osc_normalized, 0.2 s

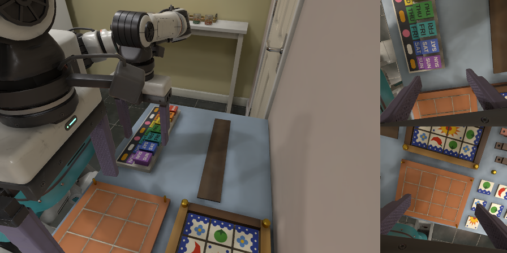R 318 -209 224, 0 0 -100, 0 -100 0, 128. L 313 51 134, 0 0 -100, 99 -11 0, 89. Base. Camera 474 -357 504, -9 78 -62, 99 14 3

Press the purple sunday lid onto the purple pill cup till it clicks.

[0.000, 0.000, 0.000, 0.000, 0.000, 0.000, -1.00, 0.027, -0.019, 0.035, 0.000, 0.000, 0.000, -0.40, 0.000, 0.000, 0.000]
